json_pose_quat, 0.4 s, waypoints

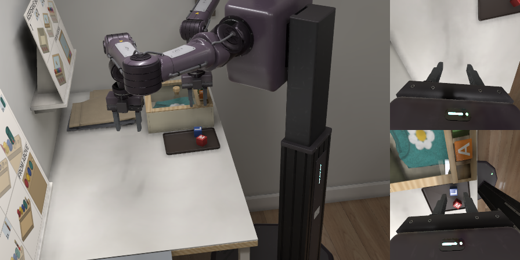R 320 14 131, 0 0 -100, -79 -61 0, 40. L 352 360 197, 0 0 -100, -88 -47 0, 58. Base. Camera -719 1446 1096, 51 -69 -52, -82 -57 -5
{"right": {"position": [0.320, 0.014, 0.131], "rotation": [0.003, 0.898, -0.441, 0.000], "gripper": 0.040}, "left": {"position": [0.352, 0.360, 0.197], "rotation": [0.002, 0.857, -0.515, 0.000], "gripper": 0.058}, "base": [0.000, 0.000, 0.000]}

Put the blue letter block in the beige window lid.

{"right": {"position": [0.310, 0.038, 0.068], "rotation": [0.001, 0.891, -0.454, 0.000]}}
